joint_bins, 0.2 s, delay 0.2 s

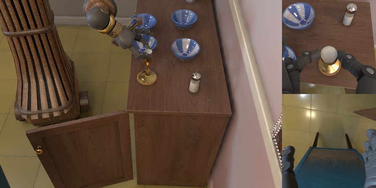R joints 26 0 89 0 -114 -90, 578 -236 446, 0 0 -100, 0 100 0, 126, tips 0 -75 145, 23 74 147, 0 74 147, -23 74 147. L joints -3 27 110 160 103 -14, 441 527 460, 8 72 -69, 98 -17 -6, 26, tips 0 23 145, 23 -78 145, 0 -21 146, -23 -77 145. Torso joints 736. Camera 1303 355 1236, -64 11 -76, 18 98 -1

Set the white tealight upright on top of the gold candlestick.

128 128 128 128 128 128 255 128 128 128 128 128 128 128 128 128 128 128 128 128 127 128 127 128 128 22 128 128 128 128 128 128 128 128 128 128 128 128 128
